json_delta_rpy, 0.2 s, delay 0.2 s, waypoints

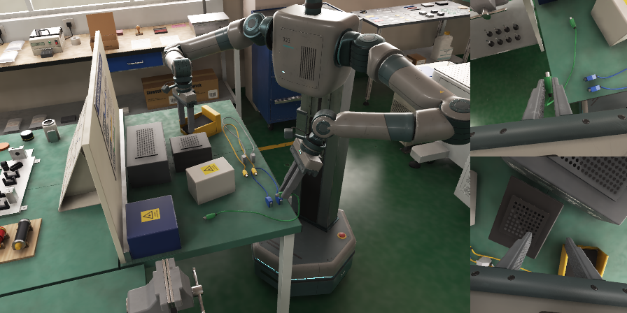R 425 -356 146, 4 -2 -100, -25 -97 1, 71. L 551 246 180, 33 -26 -91, -62 -78 0, 16. Base. Camera 1313 755 968, -59 -56 -58, -66 75 -4

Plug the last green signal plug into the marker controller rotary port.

{"right": {"position": {"x": 55.6, "y": 103.0, "z": 30.0}, "rotation": {"roll": -1.4, "pitch": -4.2, "yaw": -1.7}, "grip": 0.42}, "left": {"position": {"x": -0.5, "y": 0.2, "z": 0.1}, "rotation": {"roll": -0.1, "pitch": -0.2, "yaw": 0.5}, "grip": 0.00}, "base": {"forward": -0.2, "left": 0.1, "turn_left": 0.0}}
